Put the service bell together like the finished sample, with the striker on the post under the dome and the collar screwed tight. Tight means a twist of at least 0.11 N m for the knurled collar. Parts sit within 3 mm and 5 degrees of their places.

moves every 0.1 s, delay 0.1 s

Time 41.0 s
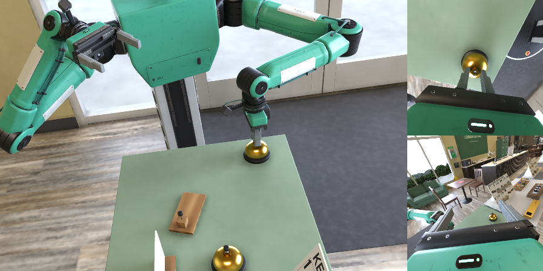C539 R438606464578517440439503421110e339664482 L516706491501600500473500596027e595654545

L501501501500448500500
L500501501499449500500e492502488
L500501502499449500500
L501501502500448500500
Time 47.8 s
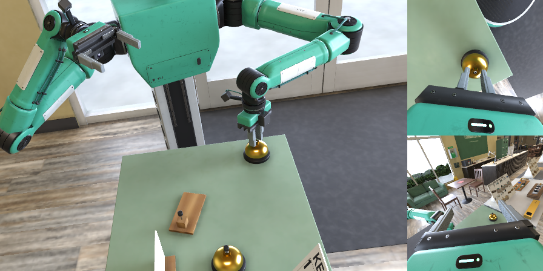C539 R438606464578517440439503421110e339664482 L516706491501600501549499587027e595651545

L501501501499448500500e493501489
L501501501500449500500
L501500501500449500500
L500501502500449500500
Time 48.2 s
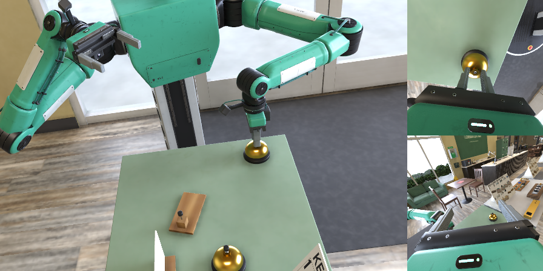C539 R438606464578517440439503421110e339664482 L516706490501600501473500596027e595653545

L500501501499449500500
L501501501499449500500
L501501501500448500500
L501501501500449500500
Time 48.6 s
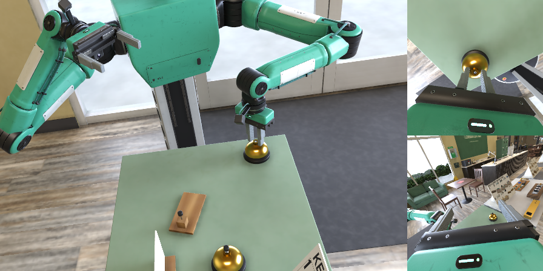C539 R438606464578517440439503421110e339664482 L516706491501600501413501550027e595656545

L501501501499449500500e492503489
L501501502499449500500
L501501502500448500500
L501501501500448501500
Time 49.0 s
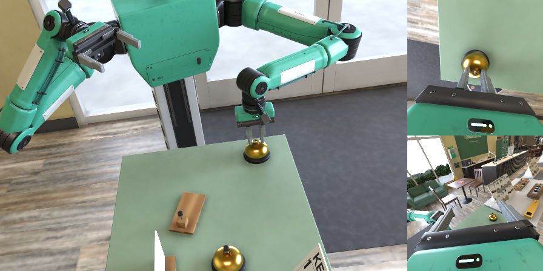C539 R438606464578517440439503421110e338664482 L516706491501600500403501475027e595658546

L501501500500448500500
L501501501500449500500e491503487
L500500501500449500500
L500500502500449500500
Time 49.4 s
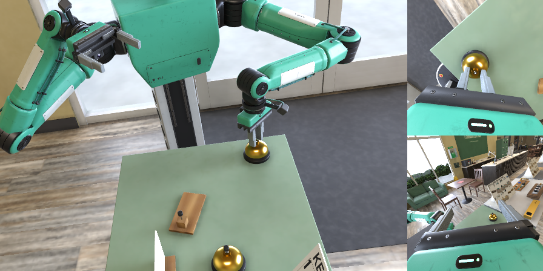C539 R438606464578517440439503421110e339664482 L516706490501600500449501414027e594660546

L501501501500454500500
L501502501500465500500
L501501501500478500500
L500500501500490500500
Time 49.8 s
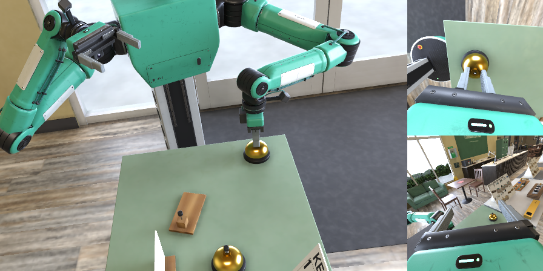C539 R438606464578517440439503421110e339664482 L516706490501600501501501400027e594663546

hold
L501501502
hold
L501501501499500500481
hold
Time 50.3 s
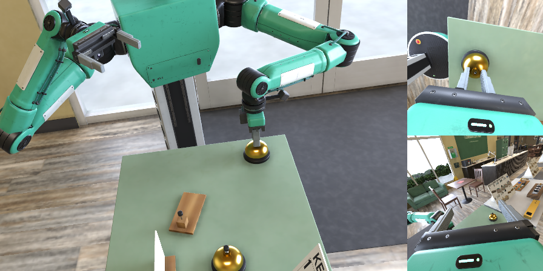C539 R438606464578517440439503421110e339664482 L516706491501600501503501400027e594663546

hold
hold
L501501501500508500500
L501502501500520500500
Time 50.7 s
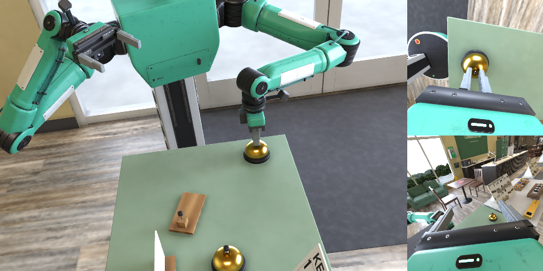C539 R438606464578517440439503421110e339664482 L516706491501600500498500400017e594663546

L501502501500532500500
L501503501500543500500
L501503501500550500500
L501504501500552500500e493492487
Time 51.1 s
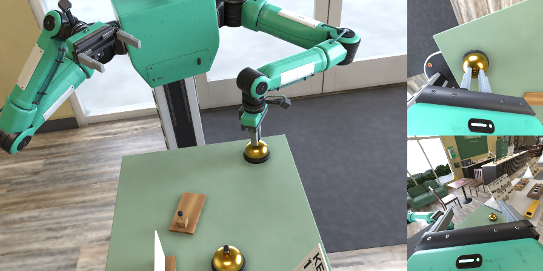C539 R438606464578517440439503421110e339664482 L516706491501600500450500413017e594661546

L501504501500552500500e493492487
L501504501500552500500e493493487
L501504502500552500500e492495487
L501504502500552500500e493495488
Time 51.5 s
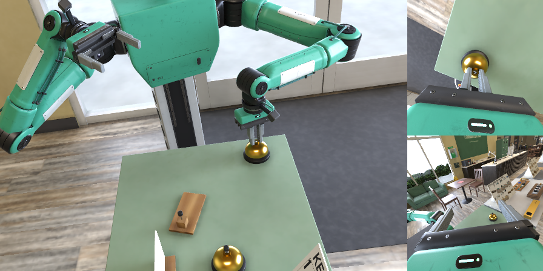C539 R438606464578517440439503421110e339664482 L516706490501600500401501483017e595657546

L501504502500552500500e492495487
L501504502500552500500e492495487
L501504502500552500500e492495487
L501504502501552500500e493494487
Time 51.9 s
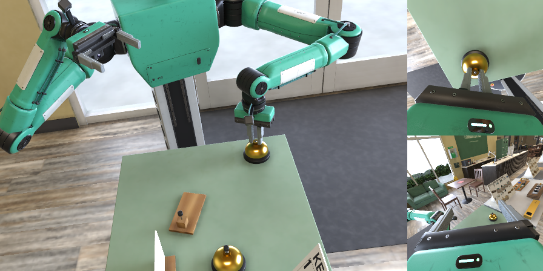C539 R438606464578517440439503421110e339664482 L516706490501600500413501549017e595655546

L501504502501552500500
L501504501500552500500
L501504501500552500500
L501504501500552500500
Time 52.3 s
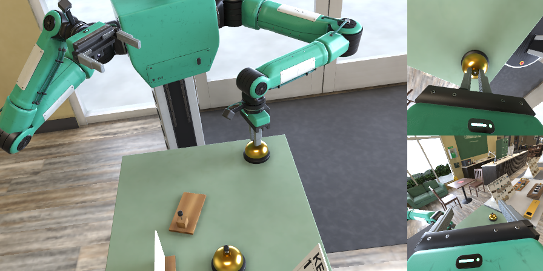C539 R438606464578517440439503421110e339664482 L516706491501600500473500596017e595653545

L501504501500552500500
L501504501500552500500
L501504501500552500500
L501504501500551500500e493494488
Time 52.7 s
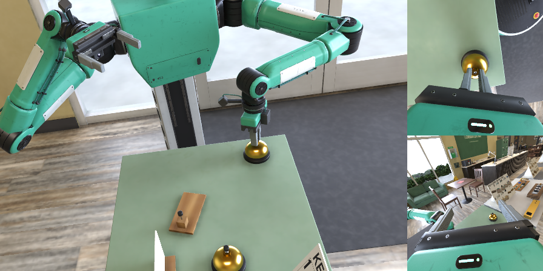C539 R438606464578517440439503421110e339664482 L516706491501600500557499582017e595651545

L501504501500552500500e492494487
L501504501500552500500e492494487
L501503501500552500500
L501503501500552500500
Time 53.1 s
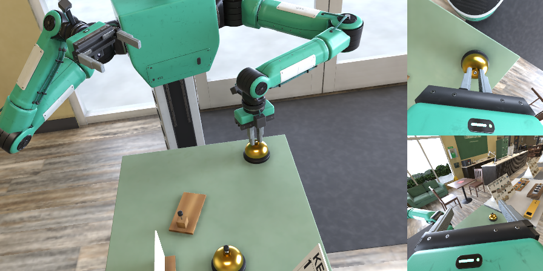C539 R438606464578517440439503421110e339664482 L516706491501600500598499519017e596648545

L501503501500552500500
L501502501500552500500
L501502501500546500500
L501501501500536500500
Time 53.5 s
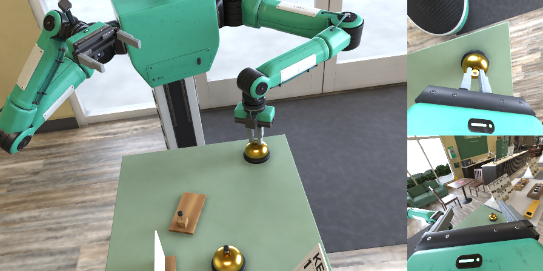C539 R438606464578517440439503421110e339664482 L516706491501600500585499447017e596647545

L501501501500523500515
L501501501500510500510
hold
hold
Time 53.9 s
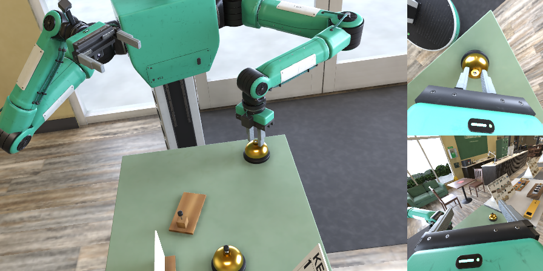C539 R438606464578517440439503421110e339664482 L516707491501600500572500430027e596647545

L501501501500493500500
L501501501500480500500
L500501501500467500500e493499488
L500501501500456500500
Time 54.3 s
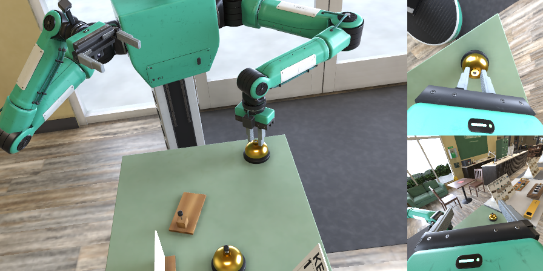C539 R438606464578517440439503421110e339664482 L516707491501600500585499447027e596648545

L501501501500451500500
L501501501500449500500
L501501501499449500500
L501501501499449500500
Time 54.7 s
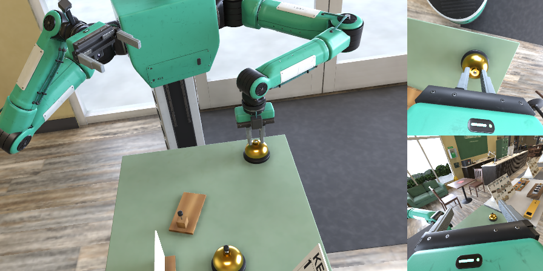C539 R438606464578517440439503421110e339664482 L516707490501600500598499517027e595649545

L501501502500449500500
L501501502500449501500e491502488
L501501501500448501500
L501501501500448500500
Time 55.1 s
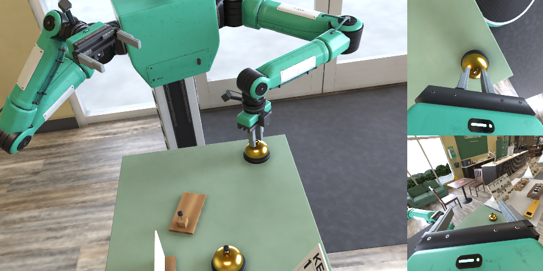C539 R438606464578517440439503421110e339664482 L516707491501600500558499581027e595651545

L501501501500449500500
L500501501500449500500
L501501501500449500500
L501501501499449500500e492500488
